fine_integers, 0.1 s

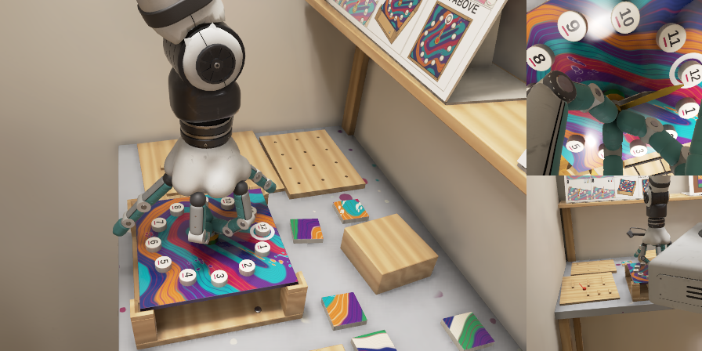R 349 -295 85, 0 -1 -100, -68 -74 0, 4, tips 0 -10 129, 111 -36 131, 7 7 130, -7 7 130, -111 -36 131. Base. Camera -54 -497 510, 77 25 -59, 35 -94 5
34949,-29451,8458,29214,-11403,72,387,0,-963,12932,11098,-3593,13089,705,702,12954,-701,745,12953,-11080,-3601,13092,0,0,0

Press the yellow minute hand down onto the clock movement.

34881,-29365,7931,29237,-11414,4,0,0,-663,12832,10683,-3430,13406,405,602,12854,-401,545,12853,-10626,-3461,13466,6,0,-2
